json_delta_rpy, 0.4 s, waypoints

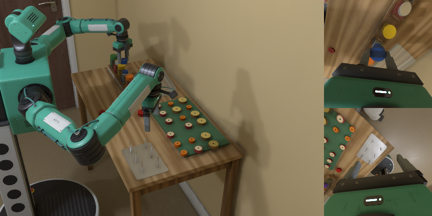R 502 -402 285, 0 0 -100, -56 -83 0, 110. L 562 367 176, -1 0 -100, 88 48 -1, 44. Base. Camera 151 -1577 1154, 26 79 -55, 95 -31 1

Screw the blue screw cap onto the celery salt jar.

{"left": {"position": {"x": 3.8, "y": -7.2, "z": -21.8}, "grip": 0.29}, "base": {"forward": 0.0, "left": -0.2, "turn_left": 0.0}}
